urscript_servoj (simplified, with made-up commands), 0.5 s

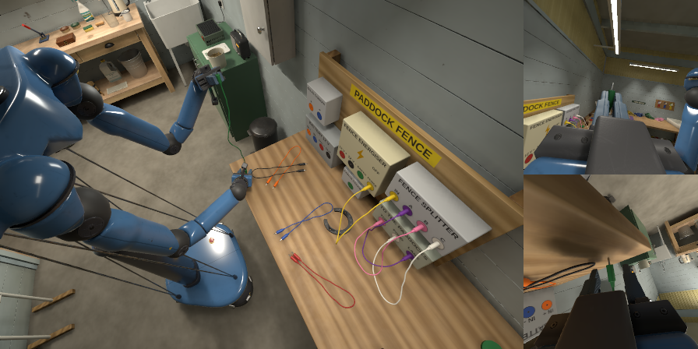R joints -28 3 76 50 -41 123, 477 123 35, 35 76 -56, -86 49 12, 42. L joints 17 17 115 114 -77 -49, 501 136 566, 16 -88 44, -98 -18 0, 11. Torso joints 803. Base. Camera 410 -593 1024, 11 55 -83, 90 -41 -15
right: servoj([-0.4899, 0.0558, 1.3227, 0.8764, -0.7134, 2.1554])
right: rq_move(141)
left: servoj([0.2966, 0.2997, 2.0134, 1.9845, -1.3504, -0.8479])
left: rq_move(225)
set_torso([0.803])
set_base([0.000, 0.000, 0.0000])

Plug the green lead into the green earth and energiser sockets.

right: servoj([-0.4909, 0.0536, 1.3249, 0.8742, -0.7110, 2.1593])
right: rq_move(255)
left: rq_move(254)
